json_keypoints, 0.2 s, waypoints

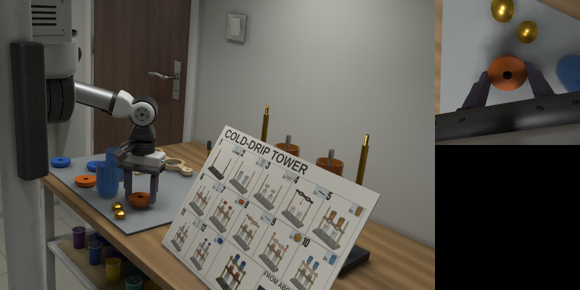R 593 102 36, 0 -1 -100, -35 94 0, 57. Base. Camera -218 -710 548, 77 56 -30, 60 -79 8
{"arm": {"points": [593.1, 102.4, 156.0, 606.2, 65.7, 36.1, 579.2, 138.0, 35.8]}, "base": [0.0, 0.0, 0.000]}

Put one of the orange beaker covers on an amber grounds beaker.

{"arm": {"points": [592.9, 100.7, 193.9, 604.4, 68.6, 74.0, 580.8, 131.5, 73.7]}}
